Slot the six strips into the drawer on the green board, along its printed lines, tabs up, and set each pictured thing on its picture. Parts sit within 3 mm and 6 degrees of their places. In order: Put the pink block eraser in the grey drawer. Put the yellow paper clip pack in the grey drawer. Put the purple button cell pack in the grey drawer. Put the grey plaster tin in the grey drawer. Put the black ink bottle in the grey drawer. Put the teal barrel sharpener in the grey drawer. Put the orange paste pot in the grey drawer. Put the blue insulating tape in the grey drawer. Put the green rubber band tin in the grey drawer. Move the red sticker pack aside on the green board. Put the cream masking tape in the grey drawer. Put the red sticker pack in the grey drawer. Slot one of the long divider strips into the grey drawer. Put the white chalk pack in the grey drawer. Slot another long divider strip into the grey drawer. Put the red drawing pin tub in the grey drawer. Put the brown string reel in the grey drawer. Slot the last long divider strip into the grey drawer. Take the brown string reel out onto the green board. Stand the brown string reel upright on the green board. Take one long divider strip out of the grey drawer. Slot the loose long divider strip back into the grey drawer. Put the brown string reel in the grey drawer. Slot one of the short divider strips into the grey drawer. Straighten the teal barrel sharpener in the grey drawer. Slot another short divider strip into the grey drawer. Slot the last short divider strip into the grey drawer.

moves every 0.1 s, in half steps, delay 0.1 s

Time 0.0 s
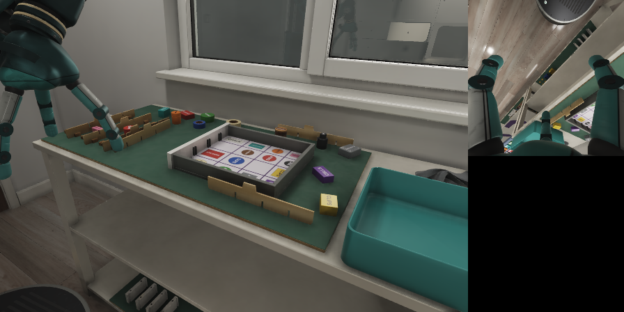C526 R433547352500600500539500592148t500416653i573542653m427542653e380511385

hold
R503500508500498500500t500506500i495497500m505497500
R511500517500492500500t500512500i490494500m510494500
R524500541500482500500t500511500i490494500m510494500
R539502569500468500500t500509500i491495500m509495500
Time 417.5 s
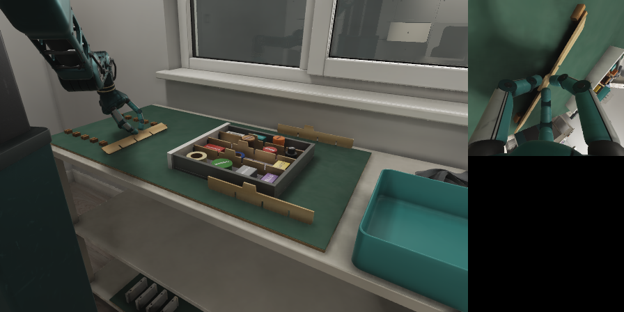C526 R414593491559579487569441458014t500484653i512507653m486508654e409533428

Ri495497500m507496499
Ri495497500m507496499
Ri495497500m508495498
R500504502t500502499i498499499m506497497
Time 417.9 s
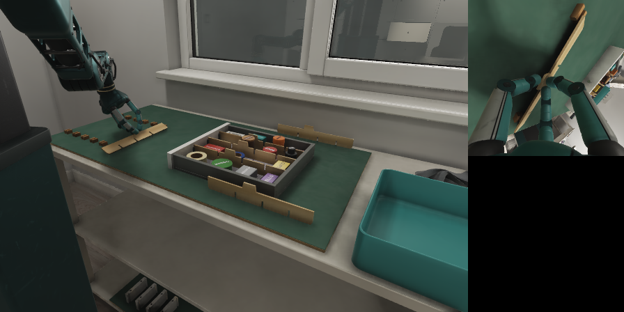C526 R414593491559579486569441458010t500481653i507504653m488507655e408533428

Rt500510496i490494493m515491491
Rt500519491i481489485m524486483
Rt500523487i476486480m528484478
Rt500521488m526485479
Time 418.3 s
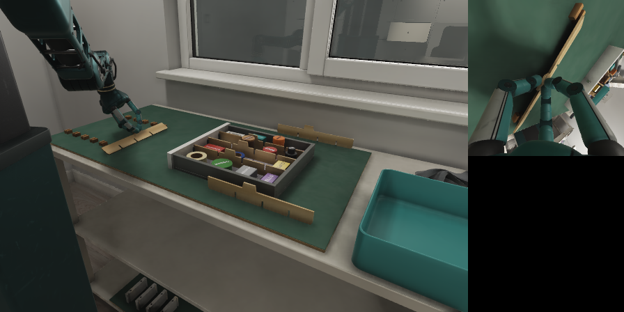C526 R414593491560579486569441458003t500484652i504503651m493504652e409533428

R496502503t500521488
R496494503
R494478503
R492462503
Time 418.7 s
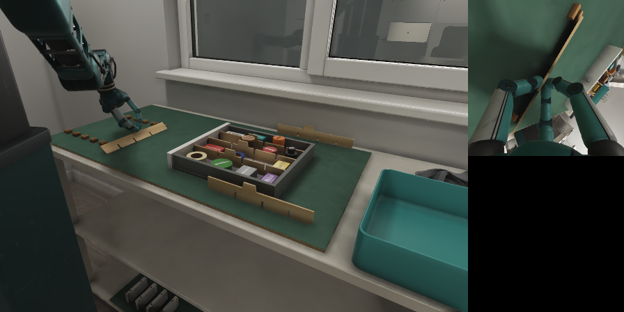C526 R414590491560579486569441458000t500488650i504503651m494504652e409533428

R487440506t500517491
R484428504
R486438504
R492462501
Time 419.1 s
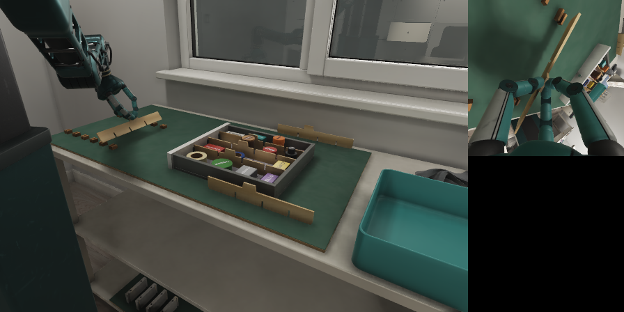C526 R411578492559580487570442458000t500488650i504503651m494504652e407531429

R498484500
R500494500
hold
R500500500
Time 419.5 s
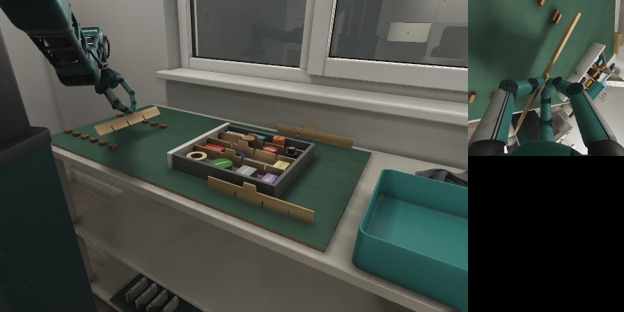C526 R411576492559580487569441458000t500488650i504503651m494504652e407530430

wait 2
R507494507500496498500
R521488517501492496500
R547478531503480491500
R571470544504470487500
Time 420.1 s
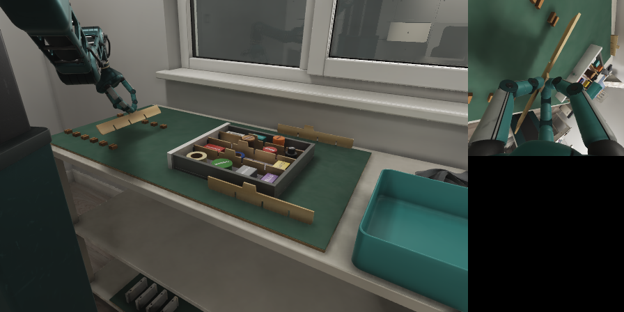C526 R414574495561578489570440461000t500488650i504503651m494504652e408529431

R588466549504462483500
R596466548501460480500
R600466546497456478500
R602464545496456476500
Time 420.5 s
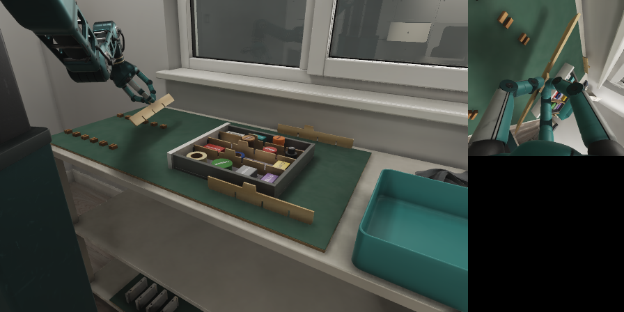C526 R432567505571570508570432479000t500488650i504503651m494504652e415528433

R603466541494454475500
R605466537492452473500
R606466533486448472500
R607468528484446472500
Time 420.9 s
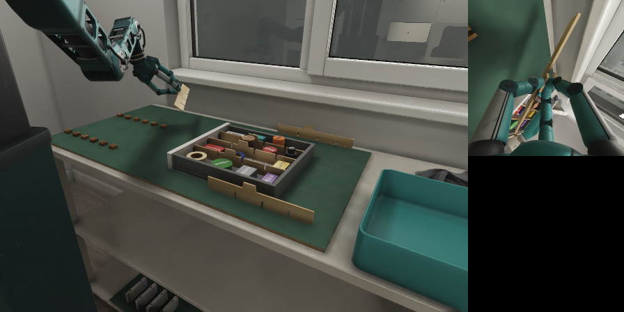C526 R454560514576558530560420504000t500488650i504503651m494504652e424528434

R610472522477442471500
R611476514473440470500
R609482502469440470500
R603490489466440473500
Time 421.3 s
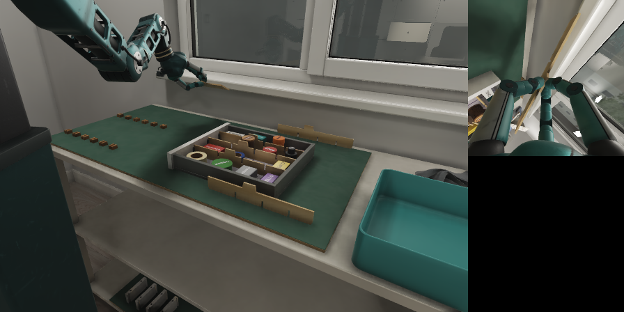C526 R476554519570550551534414538000t500488650i504503651m494504652e435529433

R597496475460440476500
R592498464456442478500
R586496451453444481500
R580492439451446485500
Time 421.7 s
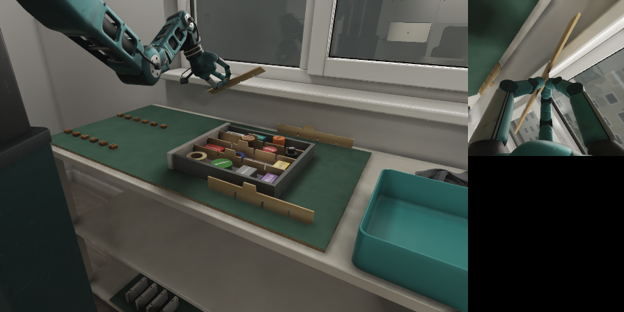C526 R498553512552558563493430571000t500488650i504503651m494504652e447530429

R574490426450448489500
R568494415448450494500
R560504404447452498500
R554512401448454502500
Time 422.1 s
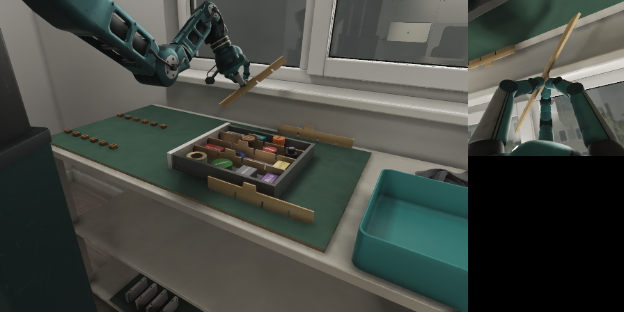C526 R512553495534577554462459583000t500488650i504503651m494504652e458529425

R545520398450458503500
R539522395453462507500
R532524392455466509500
R530520390457468510500
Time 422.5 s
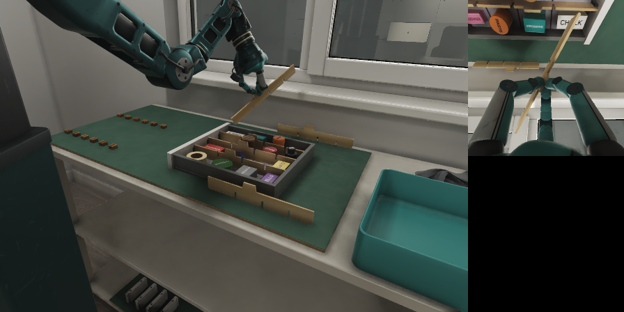C526 R520558473518593532440484579000t500488650i504503651m494504652e465530420

R524522389458470514500
R520522390458470516500
R516526390460472518500
R512532393463474520500
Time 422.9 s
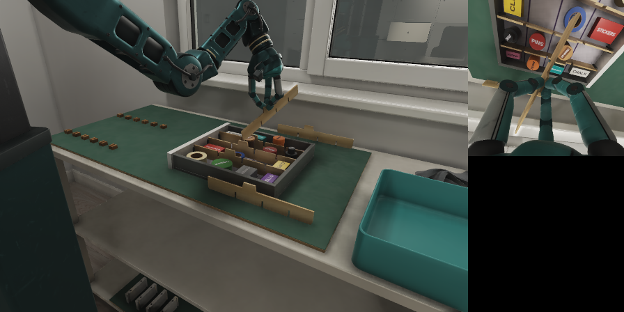C526 R524562452505599510427497568000t500488650i504503651m494504652e470533413

R507544400466478519500
R501552413470480517500
R497546442479488511500
R498532472491494505500
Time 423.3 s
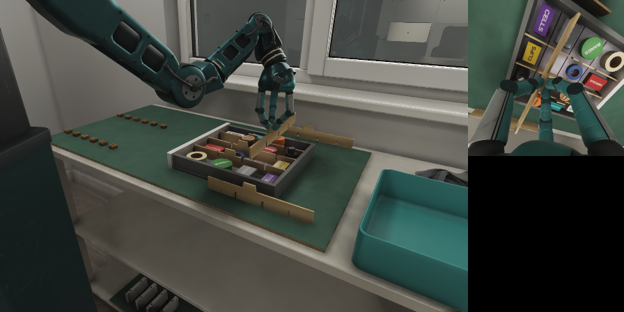C526 R525571432492599487418501557000t500488650i504503651m494504652e470538407

R499516492496498503500
hold
hold
hold
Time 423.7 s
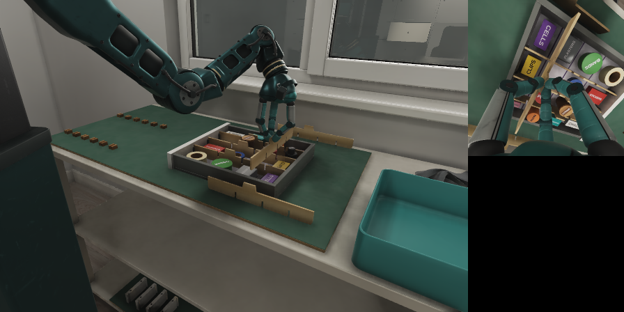C526 R525574430490598484417501556000t500488650i504503651m494504652e470538406

hold
R500502500506502499500
R502506500510502499500
R502510498508502499500
R500514498504500499500
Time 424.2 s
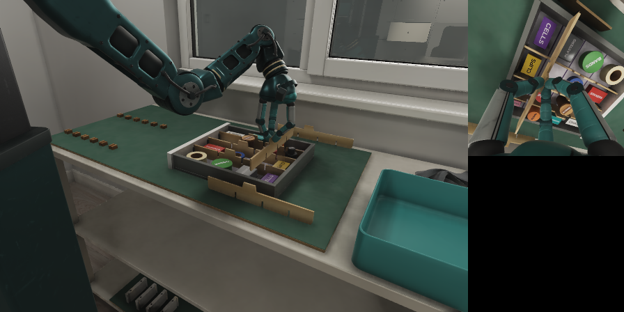C526 R525575430491599488417499556000t500488650i504503651m494504652e470540405

R500516500
R500514500
R498508498
R497504494
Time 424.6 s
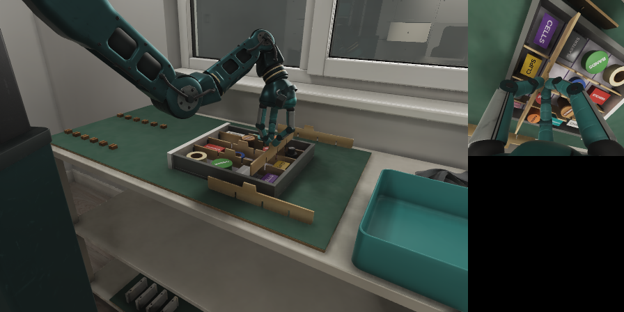C526 R525578430491599489417499556000t500488650i504503651m494504652e469541404

R497504496498500500500
R500508498
R501510504496500503500
R503512504
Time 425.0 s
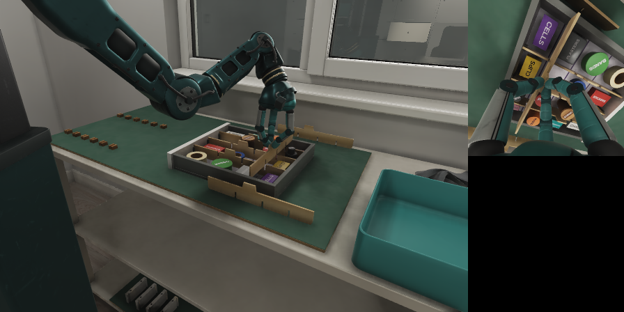C526 R525579430490599488417499556000t500488650i504503651m494504652e469541404

R503514504
R500516500
R500518500
R500520500
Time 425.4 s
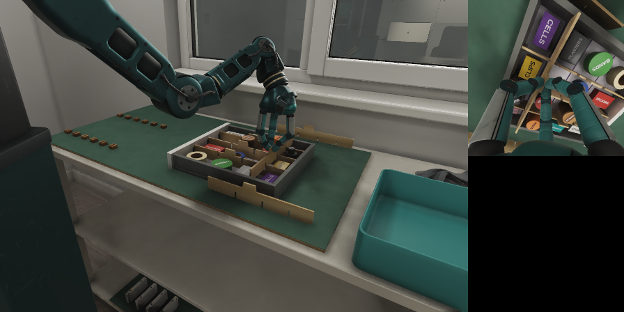C526 R525582430490599487417499556000t500488650i504503651m494504652e469541404

R500522500
R500520500
R500518502
R500514500
